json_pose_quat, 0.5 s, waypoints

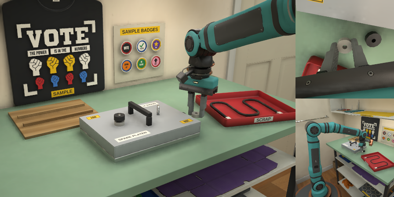R 644 -85 40, 0 0 -100, 92 40 0, 27. Camera -69 590 432, 78 -53 -34, -56 -83 2
{"arm": {"position": [0.644, -0.085, 0.040], "rotation": [0.002, 0.547, 0.837, 0.001], "gripper": 0.027}}

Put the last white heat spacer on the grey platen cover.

{"arm": {"position": [0.668, -0.001, 0.093], "rotation": [0.003, 0.327, 0.945, 0.003], "gripper": 0.000}}
